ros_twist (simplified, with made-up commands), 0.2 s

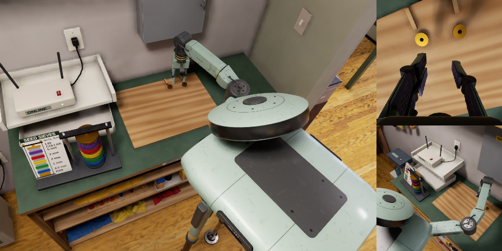R 755 -286 910, -1 1 -100, -55 -83 0, 42. Base. Camera -50 462 1975, 40 -44 -80, -64 -76 11

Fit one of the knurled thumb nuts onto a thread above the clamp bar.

twist: {linear: {x: 0.034, y: -0.171, z: -0.090}, angular: {x: 0.00, y: 0.00, z: 0.39}}
gripper: {position: 0.042}
cmd_vel: {linear: {x: 0.000, y: 0.000}, angular: {z: 0.00}}
